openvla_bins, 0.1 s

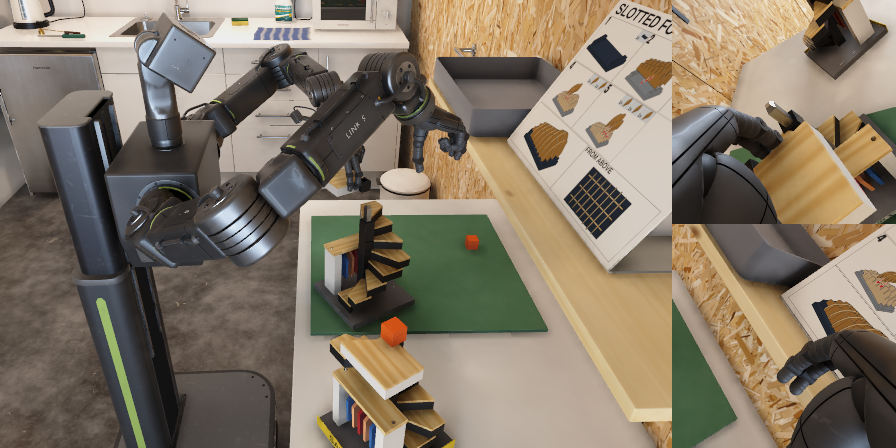R 172 -110 901, 11 81 58, 87 -36 34, 60, tips 12 3 104, 19 76 105, 5 75 105, -8 33 55, -18 33 50. L 15 -102 1193, -2 84 54, -55 -46 70, 64, tips 12 -3 105, 20 -80 105, 5 -80 105, -8 -34 48, -18 -34 43. Base. Camera 1561, 1 -85 -53

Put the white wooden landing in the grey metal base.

128 128 128 128 128 128 191 128 128 128 128 128 128 128 128 128 128 128 128 128 128 128 130 132 113 128 130 130 157 128 128 128 128 128 128 128 128 128 128 128 128 128 128 128 128 128 128
